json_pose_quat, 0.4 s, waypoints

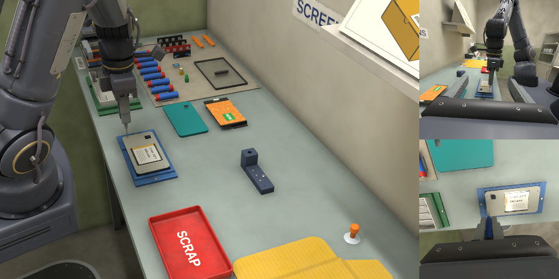R 322 -63 77, 1 0 -100, -22 -98 0, 12. L 371 100 163, -21 -98 0, -98 21 0, 94. Base. Camera -14 -908 640, 46 68 -58, 83 -55 1
{"right": {"position": [0.322, -0.063, 0.077], "rotation": [0.001, -0.994, 0.111, -0.004], "gripper": 0.012}, "left": {"position": [0.371, 0.100, 0.163], "rotation": [0.549, 0.444, -0.549, 0.447], "gripper": 0.094}, "base": [0.000, 0.000, 0.000]}

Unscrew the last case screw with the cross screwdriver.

{"right": {"position": [0.322, -0.063, 0.075], "rotation": [0.001, -0.938, -0.348, 0.000], "gripper": 0.000}}
